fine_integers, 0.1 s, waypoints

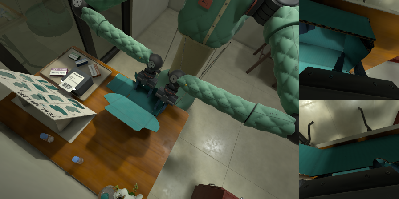R 548 -124 768, 42 -1 -91, 3 100 0, 80. L 609 20 799, 57 -3 -82, 4 100 -1, 27. Base. Camera 966 65 1565, -44 -14 -89, -51 85 12
54780,-12433,76783,404,27089,-105,7991,60874,2045,79887,455,25323,-337,2736,0,0,0

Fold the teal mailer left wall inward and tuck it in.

54777,-12348,75733,358,27177,-32,8000,61930,2895,78802,412,24171,-89,2360,0,0,-8
